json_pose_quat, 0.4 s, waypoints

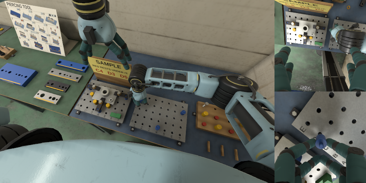R 374 43 70, -2 -1 -100, -82 -58 2, 16, tips 19 -14 130, 19 18 131, -19 5 127, -19 -6 128. L 362 144 376, 0 0 -100, 0 -100 0, 112, tips 19 66 131, 19 -66 131, -19 -66 131, -19 66 131. Base. Camera 119 11 633, 48 7 -87, 15 -99 0
{"right": {"position": [0.374, 0.043, 0.070], "rotation": [0.009, 0.888, -0.460, -0.006], "gripper": 0.016, "thumb": [0.019, -0.014, 0.130], "index": [0.019, 0.018, 0.131], "middle": [-0.019, 0.005, 0.127], "ring": [-0.019, -0.006, 0.128]}, "left": {"position": [0.362, 0.144, 0.376], "rotation": [0.001, 1.000, 0.000, -0.001], "gripper": 0.112, "thumb": [0.019, 0.066, 0.131], "index": [0.019, -0.066, 0.131], "middle": [-0.019, -0.066, 0.131], "ring": [-0.019, 0.066, 0.131]}, "base": [0.000, 0.000, 0.000]}

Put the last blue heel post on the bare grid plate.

{"right": {"position": [0.374, 0.041, 0.069], "gripper": 0.001, "thumb": [0.019, 0.000, 0.124], "index": [0.019, -0.005, 0.121], "middle": [-0.019, -0.007, 0.120], "ring": [-0.019, 0.007, 0.120]}, "left": {"position": [0.362, 0.143, 0.376]}}
